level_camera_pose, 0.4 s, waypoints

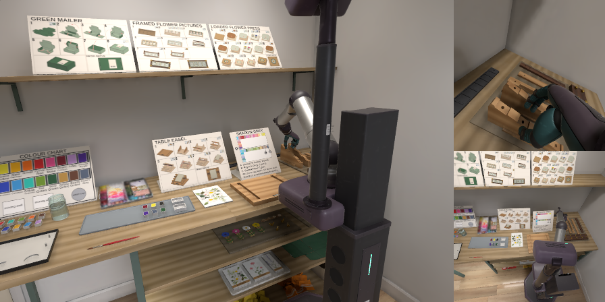R 402 456 1634, -10 97 24, 92 0 40, 35, tips 15 22 124, 24 72 125, 6 72 125, -10 40 66, -21 39 60. Base. Camera 580, -1 27 96, 100 4 0
R600614659490597524592500540035t500500500i500500500m500500500r500500500l500500500 B500500500

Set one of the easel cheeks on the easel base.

R601625657490597524592500539035r500500499
